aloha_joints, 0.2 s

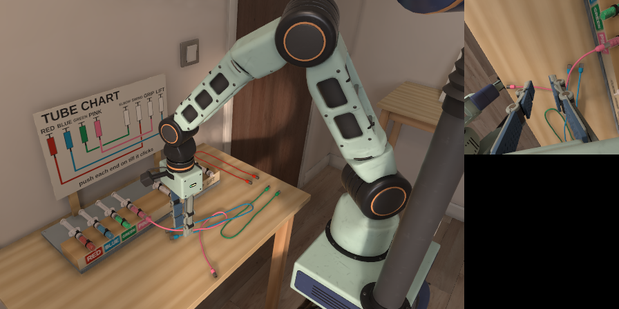R joints -50 27 -28 117 19 41 -72, 408 189 122, 0 0 -100, 99 -15 0, 32. Torso joints 365. Base. Camera -118 660 781, 53 -66 -53, -76 -64 4
[-0.878, 0.467, -0.495, 2.046, 0.339, 0.710, -1.258, 0.23, 0.365, 0.000, 0.000, 0.000]

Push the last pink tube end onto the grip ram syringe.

[-0.840, 0.395, -0.397, 2.145, 0.253, 0.654, -1.533, 0.23, 0.365, 0.000, 0.000, 0.000]
